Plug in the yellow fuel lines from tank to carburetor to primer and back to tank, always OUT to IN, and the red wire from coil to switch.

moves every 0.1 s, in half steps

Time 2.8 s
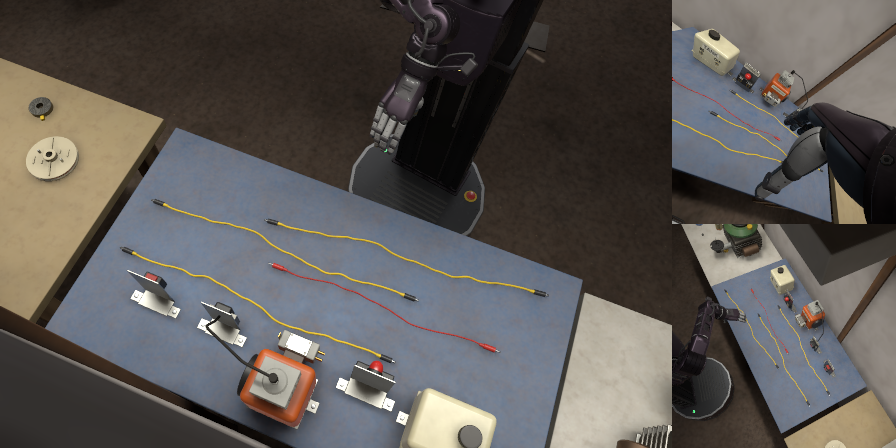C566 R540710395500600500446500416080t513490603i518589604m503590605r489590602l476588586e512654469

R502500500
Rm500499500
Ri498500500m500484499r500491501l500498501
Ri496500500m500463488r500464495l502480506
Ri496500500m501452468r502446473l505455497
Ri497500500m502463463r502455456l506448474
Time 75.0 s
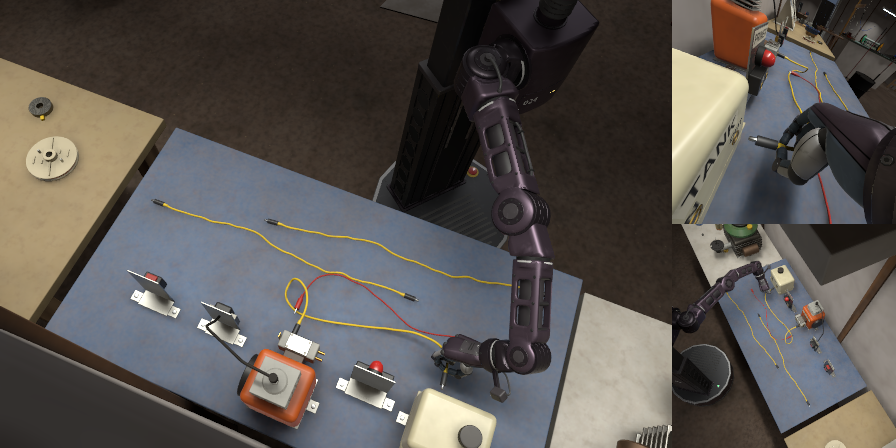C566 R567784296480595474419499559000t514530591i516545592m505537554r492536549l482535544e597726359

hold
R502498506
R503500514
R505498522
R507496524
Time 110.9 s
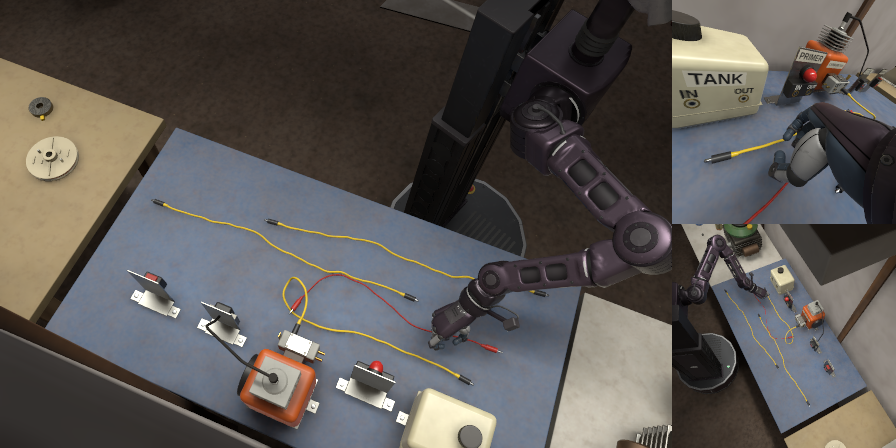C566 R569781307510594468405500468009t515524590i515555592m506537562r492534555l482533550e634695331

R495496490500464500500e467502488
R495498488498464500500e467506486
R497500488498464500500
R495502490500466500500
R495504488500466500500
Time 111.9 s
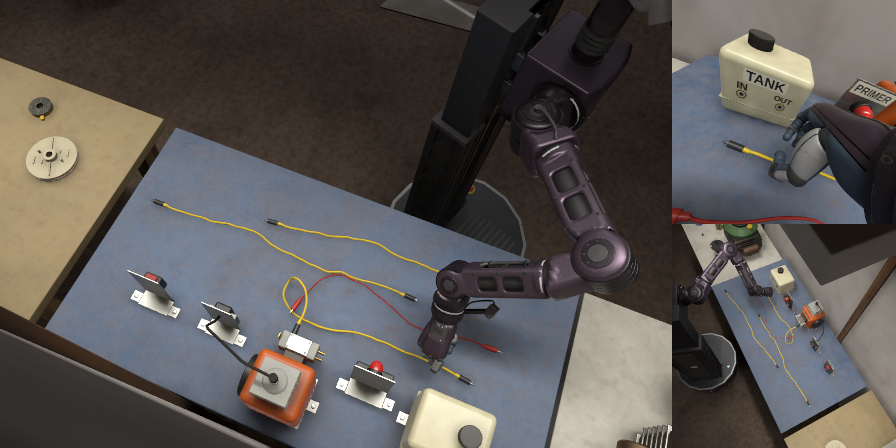C566 R567783301527594481443499418009t515524590i515555592m506537562r492534555l482533550e618702325

R500502496500484500500
R500500498500490498500
hold
R500498500500498500500
hold
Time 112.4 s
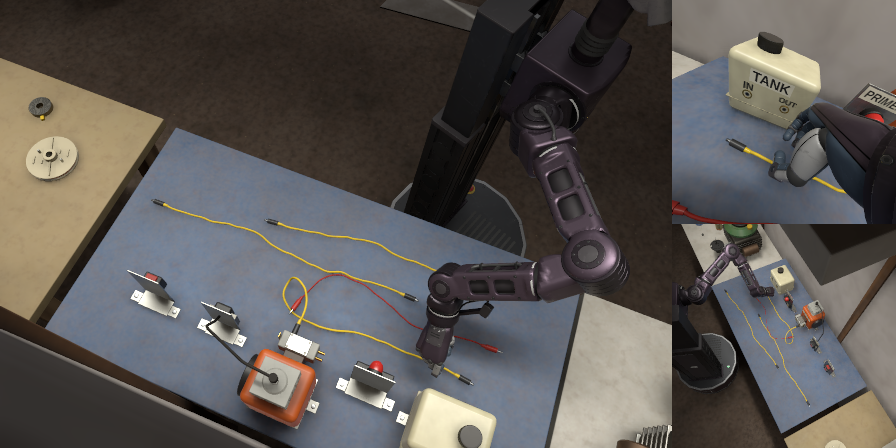C566 R567783300529594483451500413009t515524590i515555592m506537562r492534555l482533550e615702325

hold
R512514495498502496500
R525528488493502490500
R533538482491502486500
R537544480491502484500
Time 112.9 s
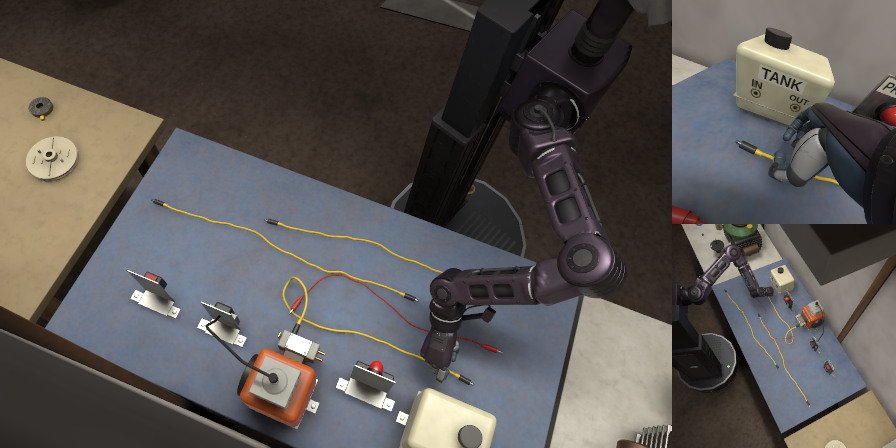C566 R571788297535591479450499413009t515524590i515555592m506537562r492534555l482533550e614705324

R529546484493502488500
R519542491496502494500
R510532497
R504522500500500498500e490514499
R502512502e488506499
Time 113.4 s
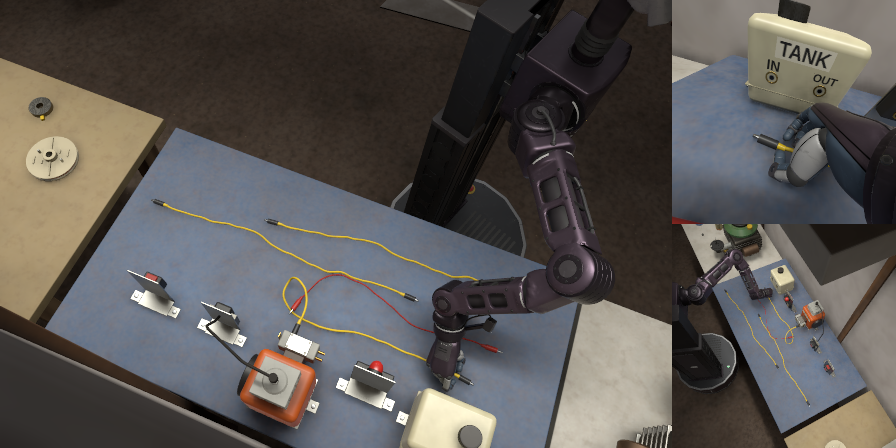C566 R576798294540589476449499414009t515524590i515555592m506537562r492534555l482533550e612711324

hold
hold
hold
Rt500504500i501495500
hold
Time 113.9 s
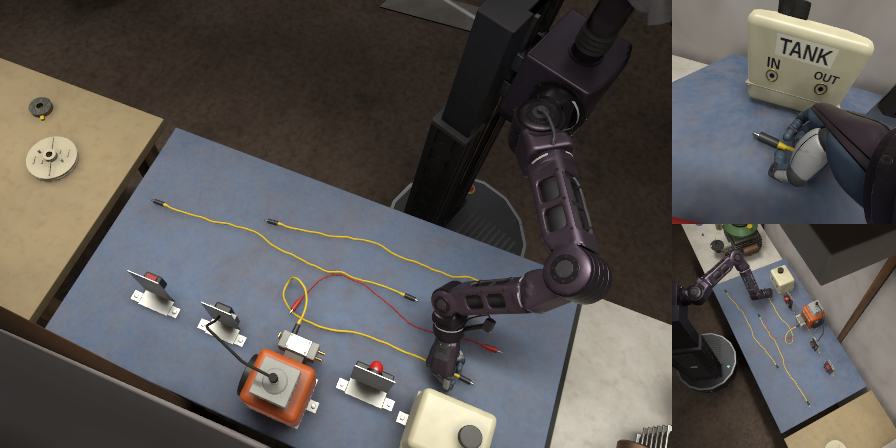C566 R576799294540588476449500414008t515524590i515554591m506537562r492534555l482533550e611711324

hold
Ri500495500
Rt499502501
Ri500496501
Rt499497500i500496500
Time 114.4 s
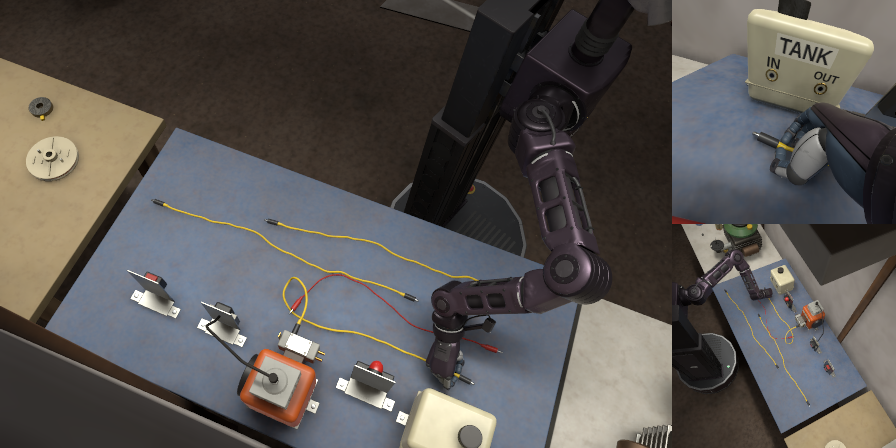C566 R576799294540588476449500414001t515528590i515547591m506537562r492534555l482533550e611711324

Rt499499500i500499500
Rt500503498i501497498m500500499
R502500502t500508498i501495497m500500497r500500498l500500498
Rt500509497i501493496
Rt500507498i501494497m500500497r500500497l501500498
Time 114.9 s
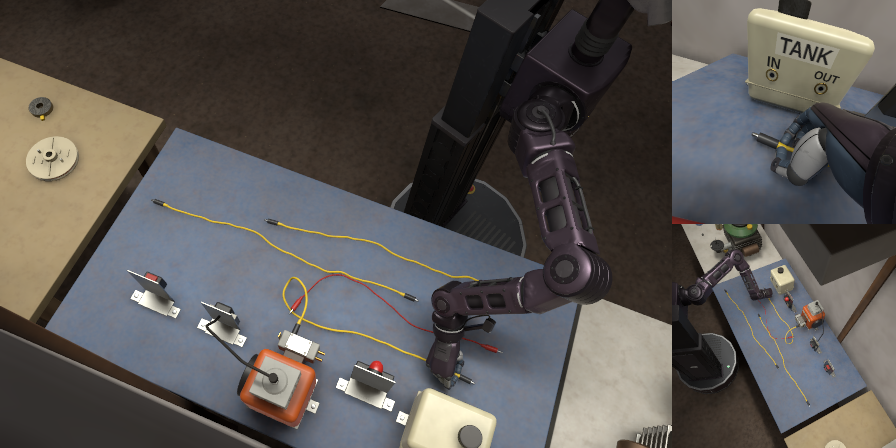C566 R576799294540588476449500414000t515530590i516545591m506537560r492534554l482533548e611711324

Rt500507497i501493497m500500497l501501498
Rt500505498i501495498r500500498
Rt500504498i501496498m500500497r500500498l500500498
R500498502r500500498l500500498
R500482502t500504499m500500497r500500498
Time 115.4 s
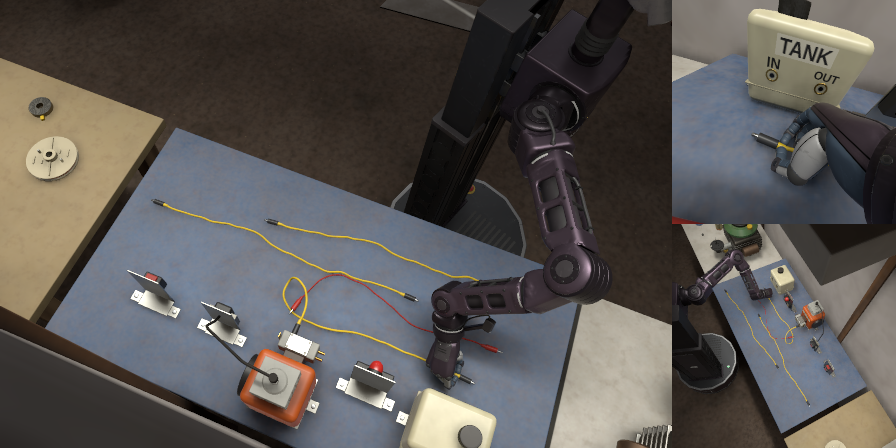C566 R576799294540588476449500414000t515529590i516545591m506537556r492534551l482534546e611711324

R502462502r500501498
R502436502m500500499l500501499
R502418502i500496498e521438511
R500414502500510500500r500501499e525432517
R498426504500520502500t501506498i501495498e531438520
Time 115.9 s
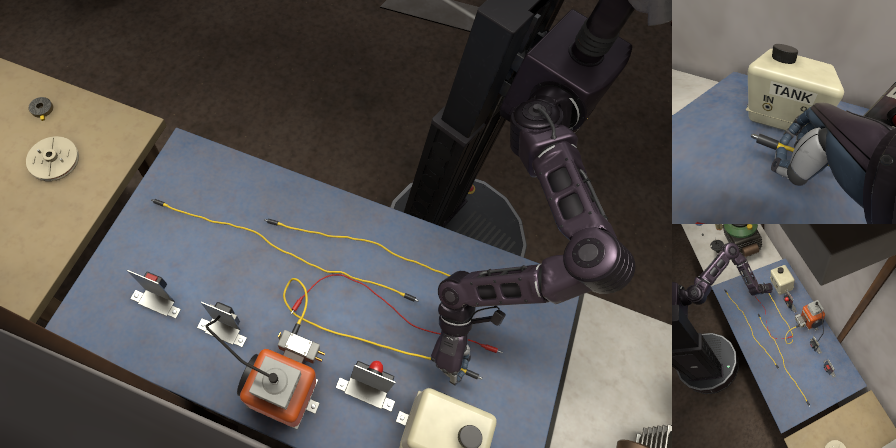C566 R576782295540588475447500415000t514529591i516545592m506537554r492535549l482535544e617698326

R496456506500528502500t501507497i501494497m500501499
R496486506500534502500i501493496r499501499l500500499
R496500506502536502500t501508496i501492496
R498504506502536502500t501509495i502492495r500501499
R498504508500536500500
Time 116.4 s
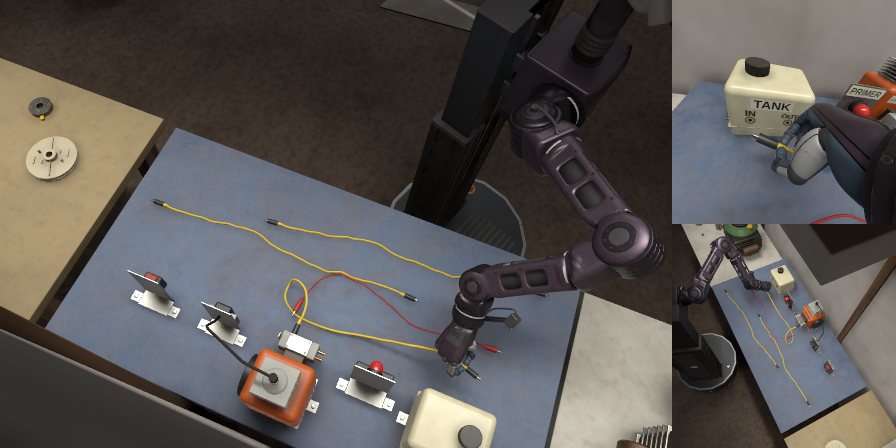C566 R575777295529589466424500435000t514530591i516544592m506538553r491536548l482535543e626693329

R496502508500536502500i502492495
R496504506502536502500m500500499r500500499
R496504506502536502500t501508496i502493496
R496504506502536500500t501505498i501495498
R496504504502536500500i500496498m500500501r500500501
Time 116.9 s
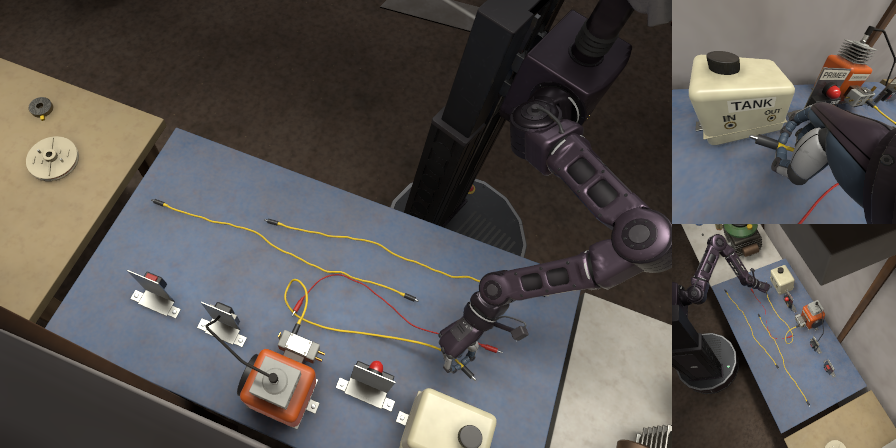C566 R573778297515590459407500464000t514530591i519544592m506538552r492536547l482535543e634693332

R496504502502538502500l500500501
R496504502502536502500t501505498m500500502
R494506502502536500500
R494506502502536500500
R494506500502536502500
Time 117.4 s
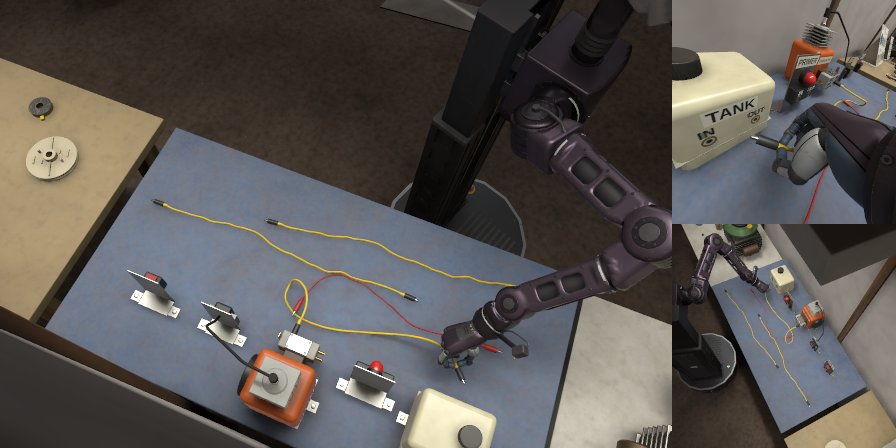C566 R571780297501591458400500498000t514530591i516545592m506538554r492536548l482535544e638694333

R496506500502536502500
R496506502502534500500
R496506502502532500500
R494504502502530500500
R496504502500526500500
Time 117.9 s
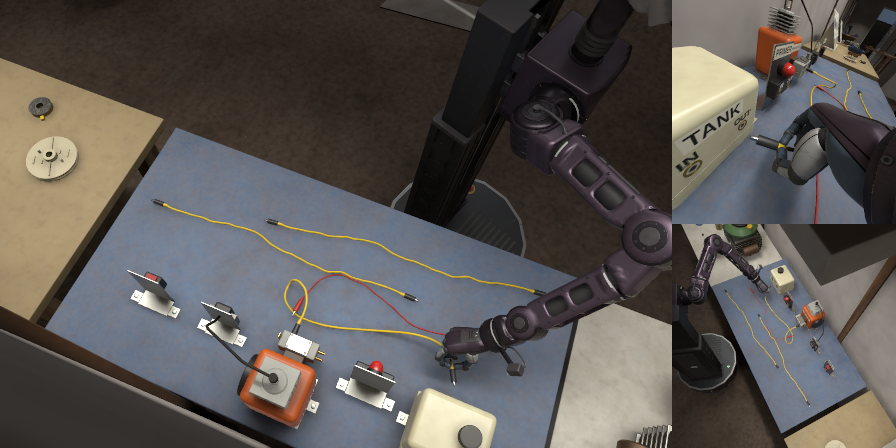C566 R569782297488592462404499529000t514530591i516545592m506538554r492536548l482535544e639696333

R498502502500518500500
R498500502500512500500
R498500502500506500500
hold
hold
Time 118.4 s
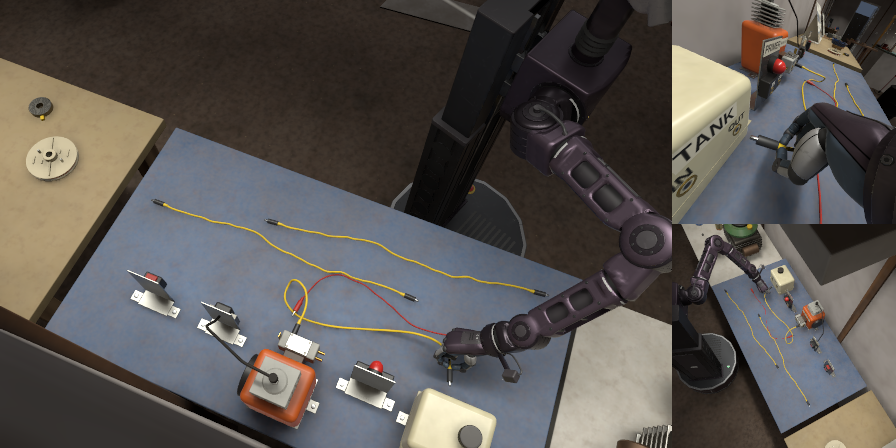C566 R569782297484592463408499539000t514530591i516545592m506538554r492536548l482535544e639698332

hold
R500500500502506498500
R500502496504512498500
R498504494506518498500
R496504494508520496500e483514489
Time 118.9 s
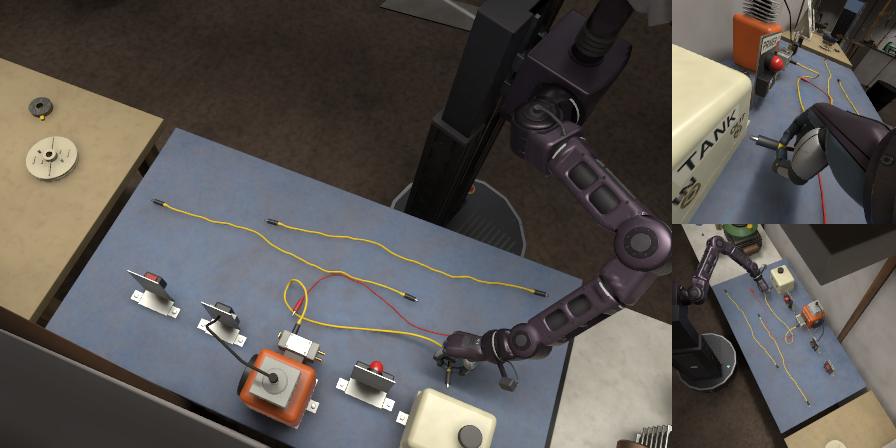C566 R568783296482593468412499548000t514530591i516545592m506538554r492536548l482535544e637698331

R496504494508518496500
R498504494506514498500
R495504490502510498500
R493502488500506498500
R495500490
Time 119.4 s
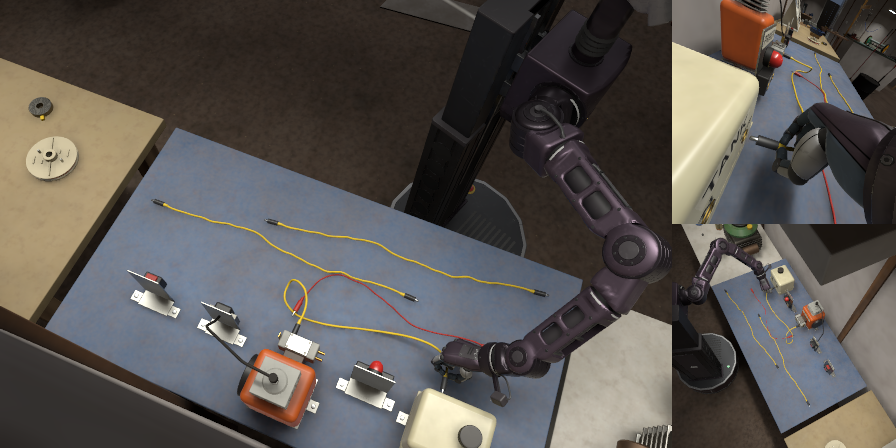C566 R567785293481595473418500557000t514530591i516545592m506538554r492536548l482535544e633701329

R498500492
R498498494
R498498494
R498498494
R498498494i501495497r500499501
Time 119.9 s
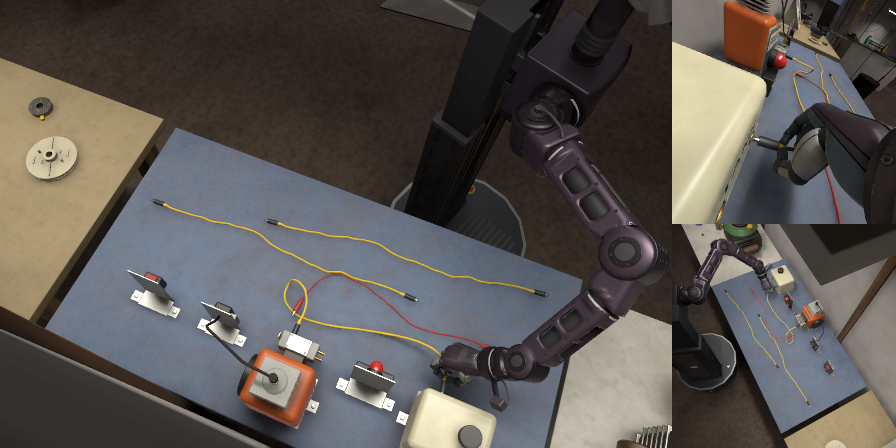C566 R566785291481595474418500557000t513530591i516545592m506538554r492536548l482535544e631702328

R497500490t502506497i501494497
R499500488500500500500t502507497i501493496m500500499r500500499
Rl500500499
Rt505508496i502492495
Rt505509496i502491495
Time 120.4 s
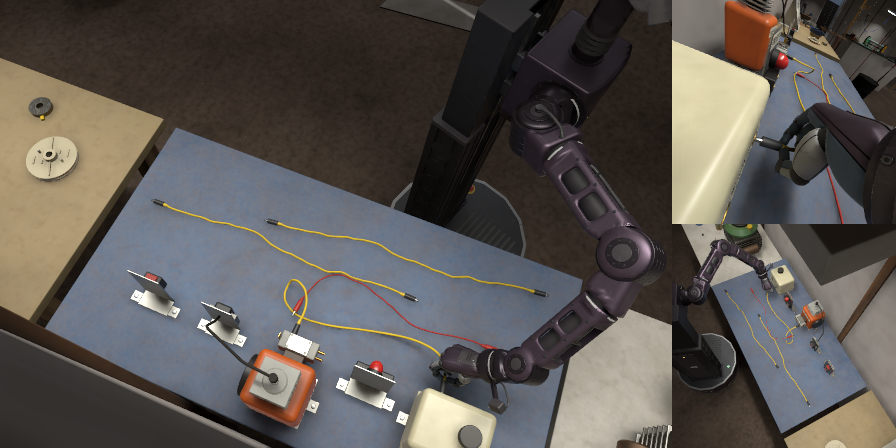C566 R566785291481595474418499557000t511531590i517545593m506538553r492536548l481535543e631703328

Ri502491494m500500499
Rt504508496
hold
R500496500
R500496498t505511495i502489493
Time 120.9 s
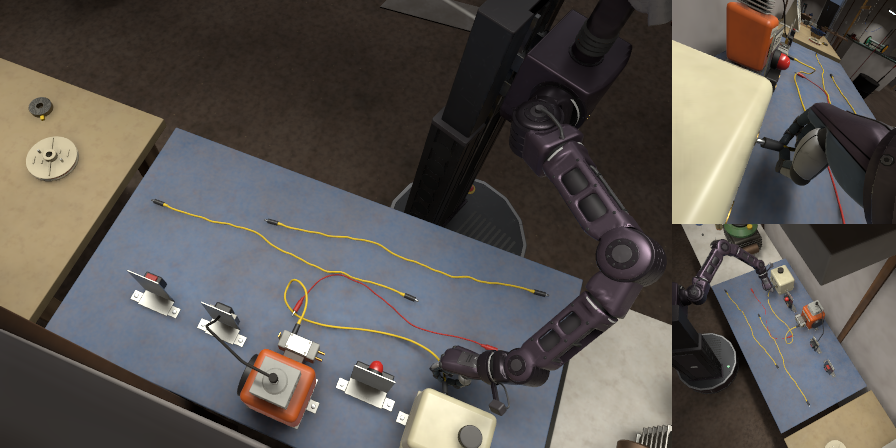C566 R566785290481595474418499557000t510531590i516545592m506538553r492536547l481535543e631703328

R500498494t506513493i503486491
R499500490
R499500490t506513492i502486490
R497498490i503486490
R496498492
